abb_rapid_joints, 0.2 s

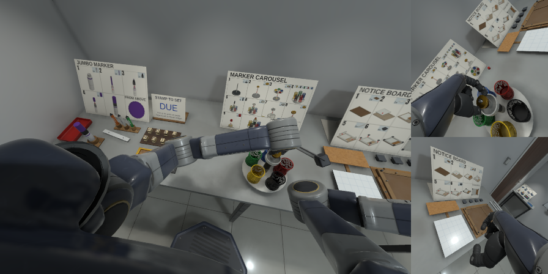R joints -1 50 57 113 -24 -99 -29, 420 -475 252, 14 2 -99, 74 -67 9, 22, tips 17 21 107, 17 72 108, 6 44 74, -10 40 66, -21 39 60. L joints -6 51 -56 91 16 -93 47, 471 -106 192, 0 0 -100, -95 32 0, 6, tips -2 -32 125, 31 -61 126, 6 -45 69, -10 -42 62, -21 -41 56. Torso joints 608. Base. Camera 101 27 681, 55 23 -81, 39 -92 0
T_ROB_R: MoveAbsJ [-1.2,50.0,57.1,113.2,-23.6,-98.8,-29.0], vmax, fine, tool0;
T_ROB_R: g_MoveTo 22.2;
T_ROB_R: Set_thumb [16.7,21.0,106.6];
T_ROB_R: Set_index [16.7,72.3,107.5];
T_ROB_R: Set_middle [6.4,43.9,73.9];
T_ROB_R: Set_ring [-9.7,40.3,66.0];
T_ROB_R: Set_little [-21.0,38.7,59.7];
T_ROB_L: MoveAbsJ [-6.3,51.4,-56.1,91.0,16.4,-92.8,47.5], vmax, fine, tool0;
T_ROB_L: g_MoveTo 6.0;
T_ROB_L: Set_thumb [-2.1,-32.0,124.5];
T_ROB_L: Set_index [30.9,-60.8,125.6];
T_ROB_L: Set_middle [6.3,-45.0,69.5];
T_ROB_L: Set_ring [-10.3,-41.6,62.2];
T_ROB_L: Set_little [-21.5,-40.6,56.1];
Set_torso [608.4];
Set_base [0.0,0.0,0.0];

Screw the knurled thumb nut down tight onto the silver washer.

T_ROB_R: g_MoveTo 21.8;
T_ROB_R: Set_thumb [15.9,20.9,106.6];
T_ROB_R: Set_index [16.3,71.8,107.7];
T_ROB_R: Set_middle [6.4,43.9,74.0];
T_ROB_R: Set_ring [-9.8,40.4,65.5];
T_ROB_R: Set_little [-20.8,38.6,59.7];
T_ROB_L: MoveAbsJ [-6.2,51.4,-56.2,91.0,16.4,-92.7,47.4], vmax, fine, tool0;
T_ROB_L: g_MoveTo 10.3;
T_ROB_L: Set_thumb [-2.1,-28.0,124.5];
T_ROB_L: Set_index [30.9,-64.8,125.6];
T_ROB_L: Set_middle [6.3,-45.1,68.8];
T_ROB_L: Set_ring [-10.3,-41.6,62.3];
T_ROB_L: Set_little [-21.1,-40.6,56.1];
Set_base [0.0,0.2,0.0];
